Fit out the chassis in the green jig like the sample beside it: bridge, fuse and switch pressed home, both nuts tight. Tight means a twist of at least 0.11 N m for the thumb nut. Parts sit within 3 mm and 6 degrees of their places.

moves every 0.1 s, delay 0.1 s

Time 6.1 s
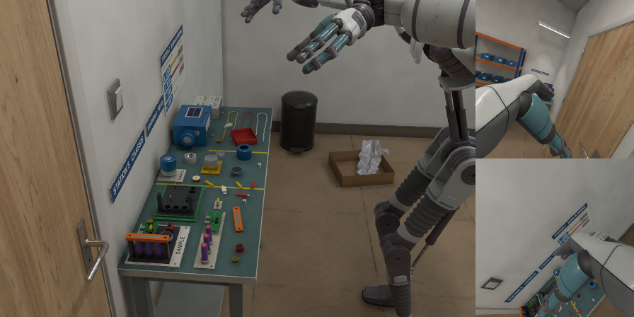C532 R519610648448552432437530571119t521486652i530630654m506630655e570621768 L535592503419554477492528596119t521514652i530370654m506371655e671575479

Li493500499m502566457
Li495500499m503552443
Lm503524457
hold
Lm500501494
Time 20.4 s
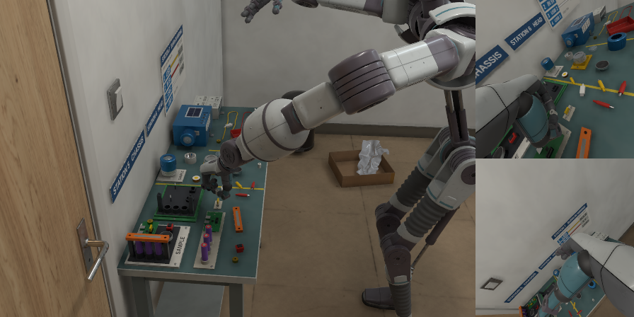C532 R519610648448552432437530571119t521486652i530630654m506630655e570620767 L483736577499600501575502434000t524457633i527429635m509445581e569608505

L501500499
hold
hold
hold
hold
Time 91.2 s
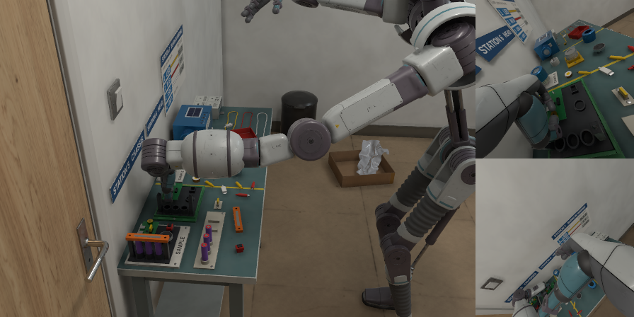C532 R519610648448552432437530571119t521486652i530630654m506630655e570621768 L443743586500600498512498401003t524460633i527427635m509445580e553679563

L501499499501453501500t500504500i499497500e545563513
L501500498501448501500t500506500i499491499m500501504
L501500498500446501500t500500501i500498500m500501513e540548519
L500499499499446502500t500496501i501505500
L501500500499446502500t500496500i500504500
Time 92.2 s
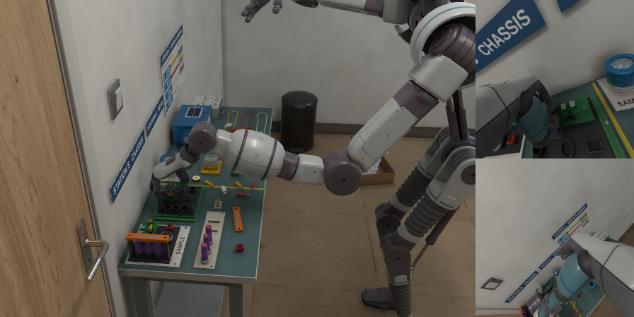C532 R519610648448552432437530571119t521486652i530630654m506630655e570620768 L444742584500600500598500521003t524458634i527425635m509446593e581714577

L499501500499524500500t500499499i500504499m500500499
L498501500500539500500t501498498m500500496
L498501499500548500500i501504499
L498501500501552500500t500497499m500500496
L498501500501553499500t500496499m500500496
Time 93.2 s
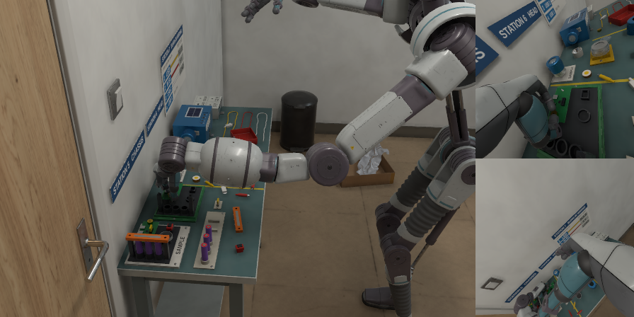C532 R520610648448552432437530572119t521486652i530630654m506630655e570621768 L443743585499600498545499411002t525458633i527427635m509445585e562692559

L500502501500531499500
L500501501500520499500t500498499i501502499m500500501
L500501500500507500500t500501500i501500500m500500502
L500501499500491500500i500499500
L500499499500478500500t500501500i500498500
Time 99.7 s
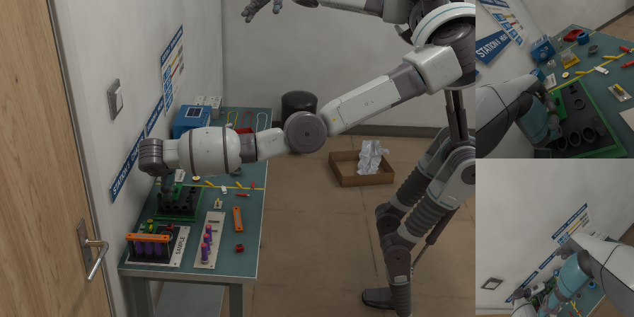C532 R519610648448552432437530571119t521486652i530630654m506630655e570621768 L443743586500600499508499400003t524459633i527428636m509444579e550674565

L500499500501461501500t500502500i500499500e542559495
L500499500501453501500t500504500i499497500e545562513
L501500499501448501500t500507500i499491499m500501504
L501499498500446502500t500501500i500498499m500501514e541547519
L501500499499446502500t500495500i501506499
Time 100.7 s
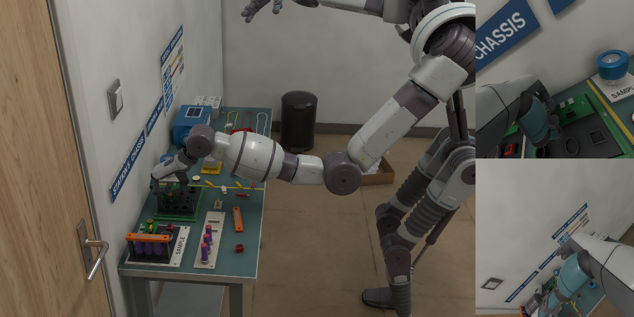C532 R519610648448552432437530571119t521486652i530630654m506630655e570620768 L444743584501600500600499510002t524458633i527427635m509445593e580714577

L500501500499504500500t500499498i501505498m500500498
L499501500499524500500m500501496
L499501500500538500500t500497499
L499501501500547500500t500496499m500500496
L499501501501551499500i501505499m500500496
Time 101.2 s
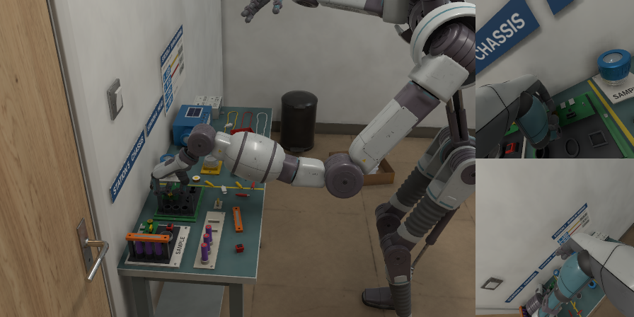C532 R519610648448552432437530571119t521486652i530630654m506630655e570620768 L444743584499600498600500497002t524459633i527428635m509446590e580713569

L499501501501552499500t501496498i501506498m500500496
L499502501501552499500t501495498m500500496
L500502501501552499500i501507497
L500502501501552499500t500494498m500499497
L500502501501547499500i501508497m500499497
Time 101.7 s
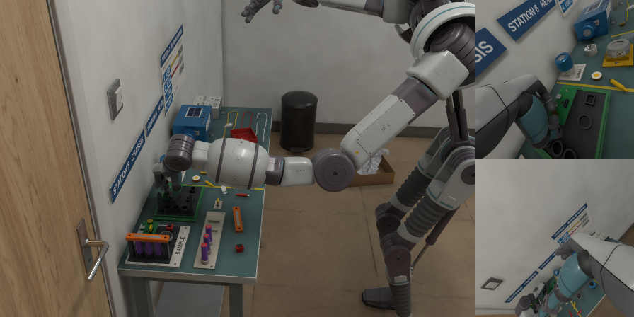C532 R519610648448552432437530571119t521486652i530630654m506630655e570620768 L443743585499600498568499427002t524459633i527428635m509446584e567697558

L501502501501538499500t501493497m500499497
L500502500501531499500
L501502500501521499500t500497499i500503499m500500501
L501502500500509499500t499500500i500499500
L500502499500492500500t500501500
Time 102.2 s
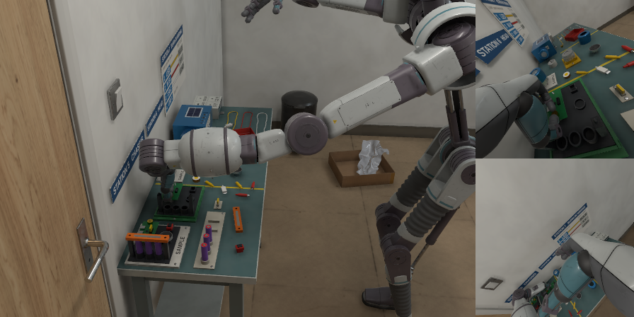C532 R519610648448552432437530571119t521486652i530630654m506630655e570620768 L443743586499600500504500400002t524459633i527428635m509444581e548672566

L500500499500479500500i500499500
L501499498500471500500t501502500i500499500
L500497500500463501500t500503500i499497500e540557493
L500498500501454501500t500506500i499492500m500501503e544563512
L501500499501448501500i499492500m500501506
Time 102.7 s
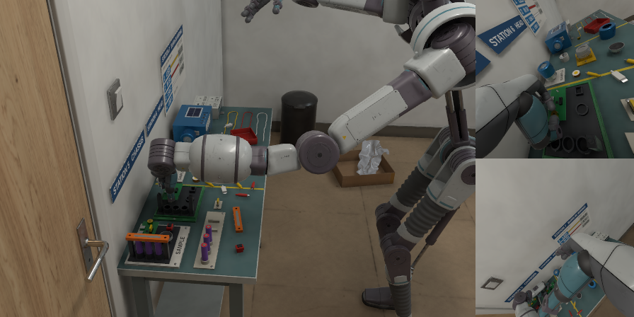C532 R519610648448552432437530571119t521486652i530630654m506630655e570620768 L443742585500600498538498407005t524461633i527425635m509445582e559688561

L501499498500446501500i499495500m500500507e542549520
L501499498499446502500t500496501i501505500m499500508
L501500500500445502500i501505500
L501501500499446502500t500496500i501505500m500500503
L501500501499451501500t500498500i500505500e511512520
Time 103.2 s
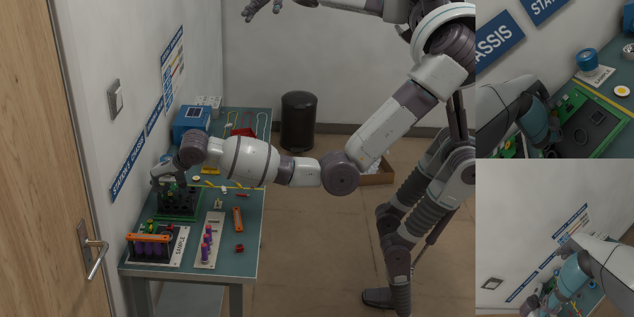C532 R519610648448552432437530571119t521486652i530630654m506630655e570620768 L444742584501600499594499465010t524463633i526421635m508446591e578711572

L501499500499463501500i500505500e504503498
L500499498499481501500t500498500i501505500e500498486
L500501499499502500500t500497500i501505500
L499501500499522500500t500501500i500501500e499495474
L499502501500537500500t500498498i500503498m500500499
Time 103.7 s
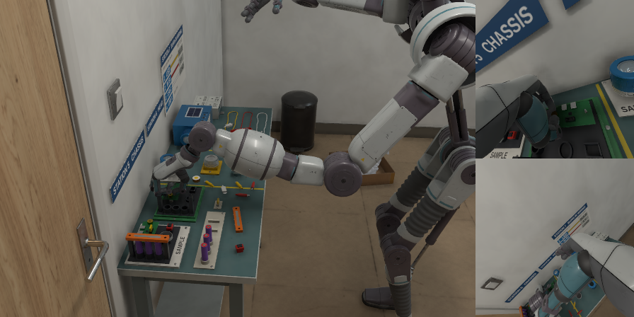C532 R519610648448552432437530571119t521486652i530630654m506630655e570620768 L444742584500600499597500522003t525460634i527428636m509445593e580714573

L499502500500546500500t500495497i501505496m500501496
L499501500501551499500t501492497i502508496
L499501501501552499500m500500496
L499501501502552499500t500492497i501509496m500500496
L500501501502552499500m500500496
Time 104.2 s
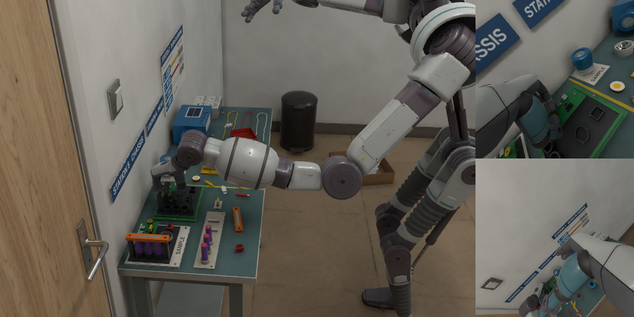C532 R519610648448552432437530571119t521486652i530630654m506630655e570621768 L443743584500600497586499449002t525459633i528428635m509446589e574704557

L500502501501552499500m500500496
L500502501501548500500m500500496
L500502501501540500500
L500502501501533499500t501493497i502508496m500500497
L500502501500522499500t501497499i501504499m500500499
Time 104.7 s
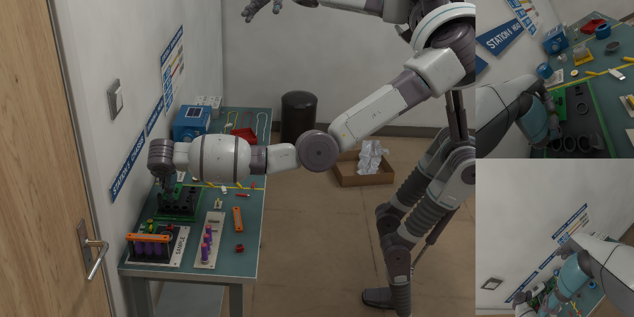C532 R519610648448552432437530572119t521486652i530630654m506630655e570621768 L443743585499600499527499404002t524459633i527428635m509446583e555682561

Lt500501500i500501500m500500502
L500501500500494500500i500499500
L500500499500481500500t500501500
L500499498501472500500t500501500i500498500
L500497500501463501500t500503500i499497500e541556488
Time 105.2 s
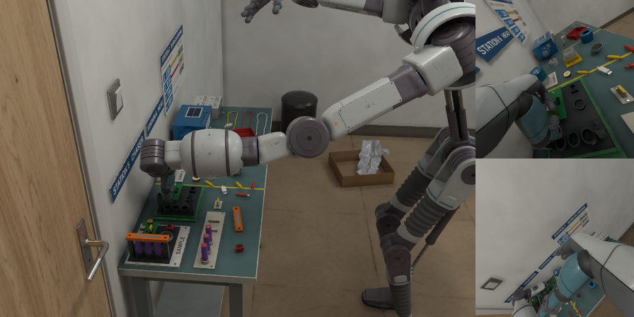C532 R519610648448552432437530571119t521486652i530630654m506630655e570621768 L443743585500600498513498401003t525460633i527427635m509446583e552677563

L500498500501455501500t500506500i499493500m500500501e546563506
L501500500500449501500t500506500i499491499m500500505e547561515
L501499498500446501500t500503501i499494500m500500507
L500498498500445502500t499496500i500505500m500500508
L501500499500446502500t500496500i501505500e530533529
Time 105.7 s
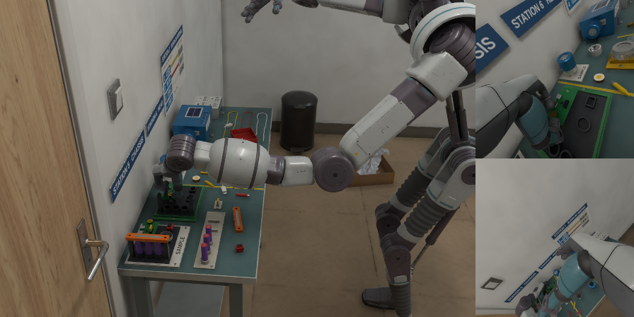C532 R519610648448552432437530571119t521486652i530630654m506630655e570621768 L444743585501600499572498431013t524465633i526418635m509446587e572704564

L501501500499448502500t500495500i501505500
L501499501499452501500i500505500e512514523
L501499501499460501500t500499500i500505500e504503501
L500499499498477501500t500499500i501505500
L500500499499497501500t500497500i501505500
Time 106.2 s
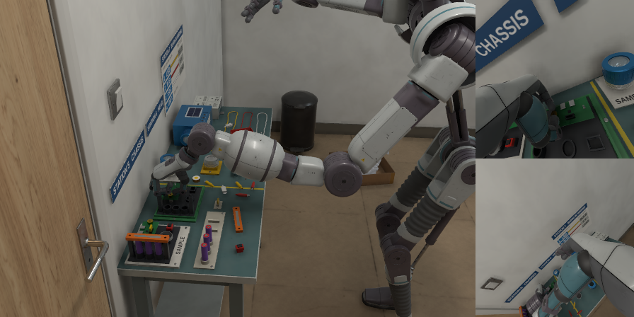C532 R519610648448552432437530571119t521486652i530630654m506630655e570621767 L444743584501600500599499512004t524460633i527425635m509446593e580714573

L500501500499519500500t500496500i500499500
L499501500500534500500t500499499i500501499e499495476
L499502500500545500500t500497498i501505497m500500498
L498502500501550500500t500498499m500500496
L498501500501552500500
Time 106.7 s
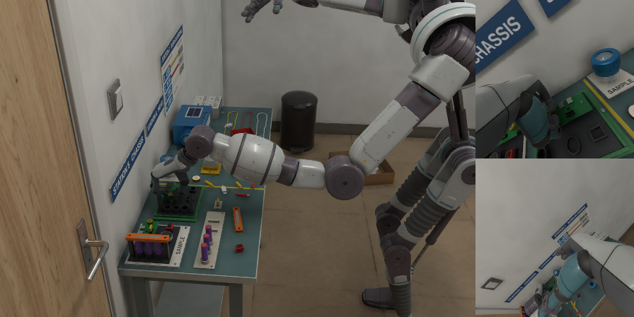C532 R520610648448552432437530571119t521486652i530630654m506630655e570621768 L444743584500600498599500486002t524459633i527427635m509446593e579711565

L499501501501552499500t500496499m500500496
L499501501501552499500t500496498i501506498m500500496
L499502501501552499500t500495498m500500496
L499501501502549499500i501507497m500500496
L500501501501541499500
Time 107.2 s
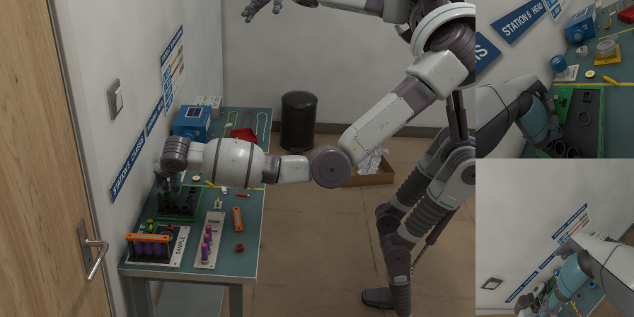C532 R520610648448552432437530572119t521486652i530630654m506630655e570621768 L443743585499600498551498414002t525459633i528428635m509446586e564693557

L499502501501534499500t500493497m500500497
L500502500500525500500
L500501500500513500500t500492497i501508496m500499497
hold
hold
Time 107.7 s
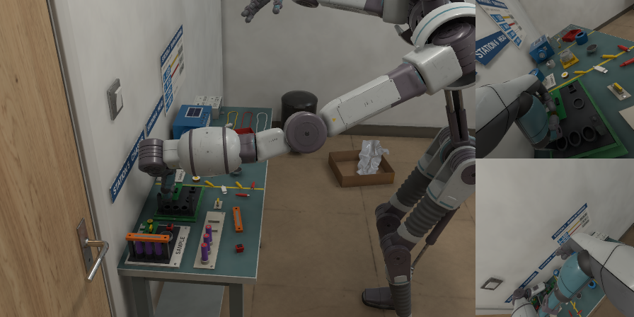C532 R519610648448552432437530571119t521486652i530630654m506630655e570621767 L443743586499600499502499400002t524459633i527428635m509446581e548672566

Lm500499498
Lt500494498i501506497
L499501499t500498499i500502499m500500501
L499501498500498500500t500501500i500499500
L499501498500488500500m500501501
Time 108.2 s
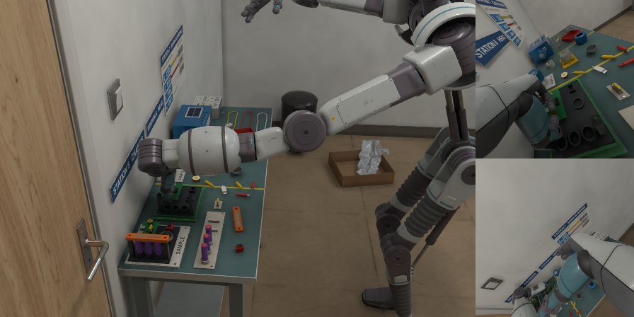C532 R519610648448552432437530571119t521486652i530630654m506630655e570621768 L443743586500600499502499400003t524459633i527428635m509444579e548671566

L499499498501478500500t500502500i500499500
L500499499501469501500t500502500i500499500
L500497500501461502500t500504500i499497500e542559494
L501499500501453501500t500506500i499491500m500500504e546563512
L501500499501448501500i499491500m500500507
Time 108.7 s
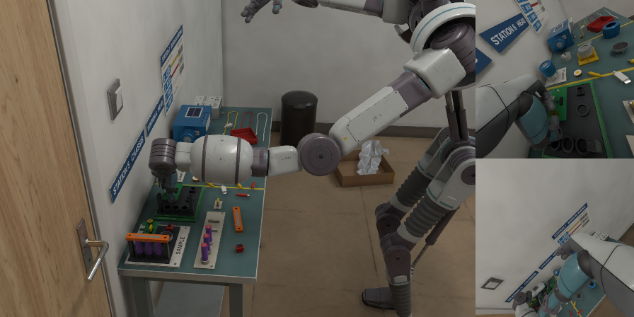C532 R519610648448552432437530571119t521486652i530630654m506630655e570621768 L443743585500600498541498409006t524462633i527425635m509445580e560690560

L501500498500446501500t500499501i500501500m500500512e541547519
L501499499499446502500t500496501
L501500500499446502500
L501501500499449502500t500496500i501505500
L501500500499453501500i501505500e510512518
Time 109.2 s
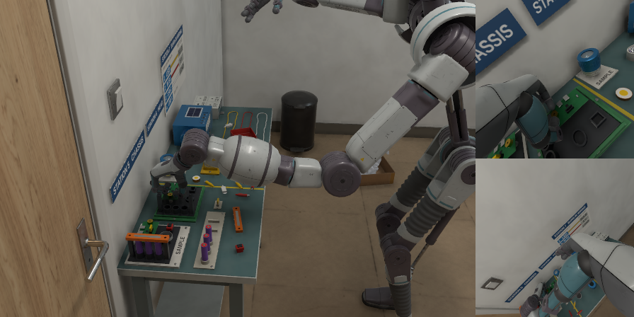C532 R519610648448552432437530571119t521486652i530630654m506630655e570620768 L444743584501600500597499477008t524462634i526423635m509445593e578711571

L501499501499465501500i501505500e503504506
L500500499t500497500i500505500
L500500500499504500500t500496500i500499500
L500501500499524500500t500500499i500501499
L499502500500538500500t500497498i501504498m500500499
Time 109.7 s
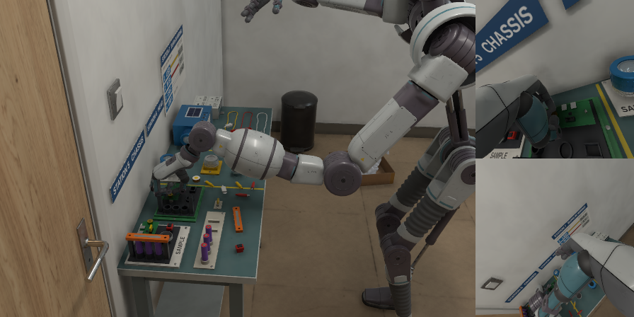C532 R519610648448552432437530571119t521486652i530630654m506630655e570620768 L444742584500600499598500522002t524459634i527428636m509445593e580714575

L498501499500547500500m500500496
L498501500501551499500i501506498
L499501500501552499500t501496498m500500496
L499502501502552499500t501495498m500500496
L499502501502552500500i501506497m500500496
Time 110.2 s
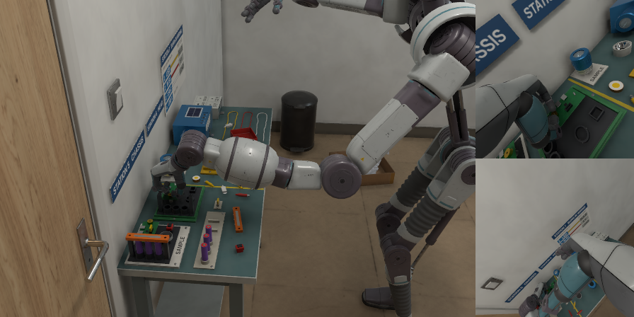C532 R519610648448552432437530571119t521486652i530630654m506630655e570621768 L444743584500600497585499448002t524459633i527428636m509445589e574705559

L499502501501552499500t500494497i501507497m500500496
L500502501501547499500
L500501501501539499500t500493497i501508497m500500496
L500502500501532499500i501507497
L500501500500520500500t500497499i500503499m500500499
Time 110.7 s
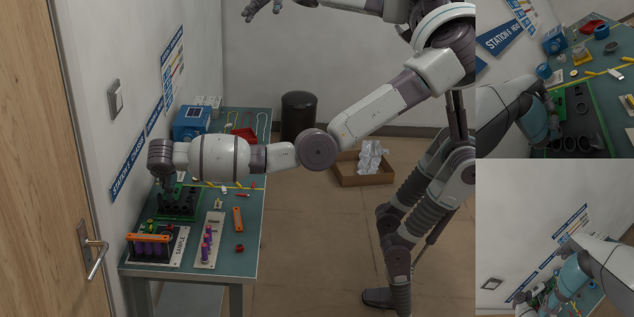C532 R519610648448552432437530572119t521486652i530630654m506630655e570621768 L443743585499600499520499402002t525459633i527428635m509445583e554681562

L500501500500508500500t500501500i501500500m500500503
L500501499500493500500i500499500m500500503
L500500498500480500500t500502500i500499500
L500499498500471500500i499498500
L500497500501462501500t500503500i499498500e540556492
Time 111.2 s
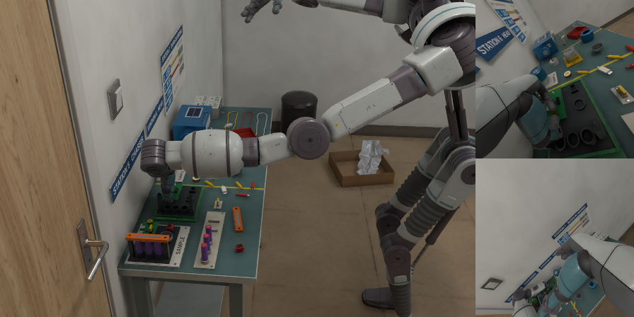C532 R519610648448552432437530571119t521486652i530630654m506630655e570621768 L443743585500600498515499401004t525460633i527427635m509445584e552679563

L500497500501454501500t500506500i499493499m500500502e544561511
L501500499501449501500i499492500m500501505e545560519
L500500499500447501500t500502500m500501506
L501500499500446502500t500496500i501504500m500500507
L501500499500446502500i501505500e529532531
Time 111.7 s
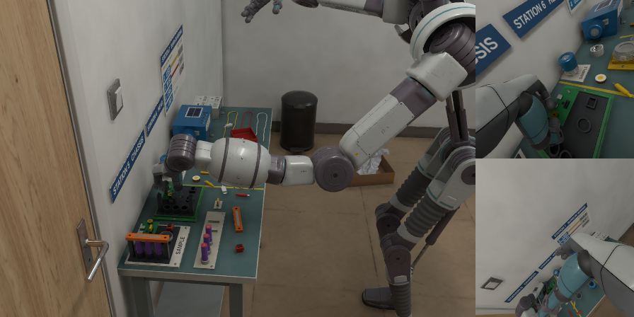C532 R519610648448552432437530571119t521486652i530630654m506630655e570621768 L444743584501600499580499440013t525466633i526418635m509446589e572705566

L502500499499447501500t500496500i501505500
L501499501499452501500i500505500e511512522
L501499501498462501500i500505500e505504508
L500500499498479501500t499498500i500505500
L500501501499499500500t500497500i501505500
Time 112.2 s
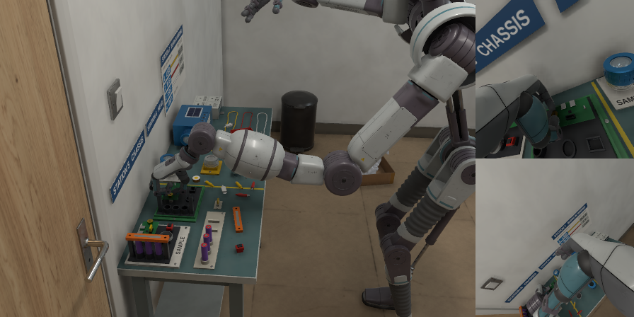C532 R519610648448552432437530571119t521486652i530630654m506630655e570621768 L444742584500600500598500519004t525461633i527426635m509446593e581714577

L499501500500520500500t500496500i500499500
L499501500500537500500t500501500i500501499
L499501500500547500500t500497499i500504498m500500498
L498501501500552500500t500496498i501507497m500501496
L499501501501553499500t500498499i501504499
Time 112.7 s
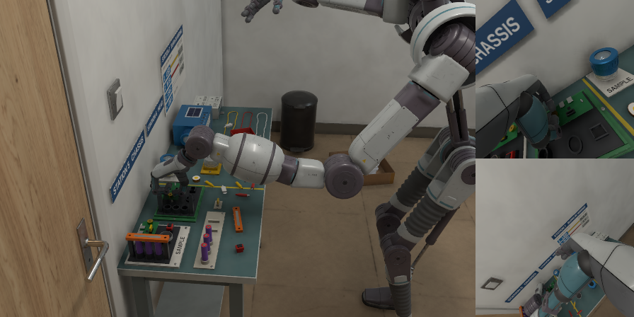C532 R520610648448552432437530571119t521486652i530630654m506630655e570621768 L444743584500600498599500483002t524459633i527428635m509445593e579711567

L499502501502553499500t501497499m500500496
L500502501502552499500i501505498m500500496
L500502501501552499500t501496498
L500502501501547499500m500500497
L500502500501539499500m500499497
